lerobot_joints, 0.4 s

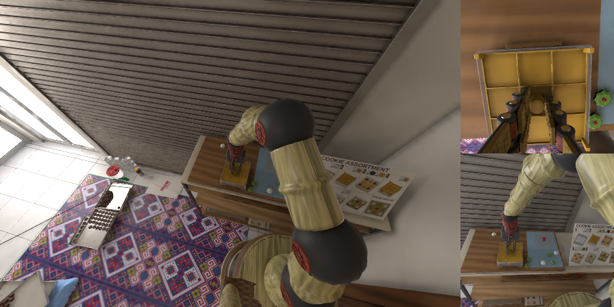R joints -27 20 34 94 -2 32 35, 500 230 95, -1 -1 -100, -11 -99 1, 18. Torso joints 301. Base. Camera 35 183 945, 56 9 -83, 15 -99 -1
{"j1.pos": -27.3, "j2.pos": 20.3, "j3.pos": 34.3, "j4.pos": 93.9, "j5.pos": -1.8, "j6.pos": 32.5, "j7.pos": 35.0, "grip.pos": 14, "t1.pos": 301.4, "forward.pos": 0.0, "left.pos": 0.0, "turn_left.pos": 0.0}

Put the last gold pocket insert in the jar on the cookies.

{"j1.pos": -27.4, "j2.pos": 21.5, "j3.pos": 35.2, "j4.pos": 93.6, "j5.pos": -1.8, "j6.pos": 30.6, "j7.pos": 35.1, "grip.pos": 7, "t1.pos": 301.4, "forward.pos": 0.1, "left.pos": 0.1, "turn_left.pos": 0.0}
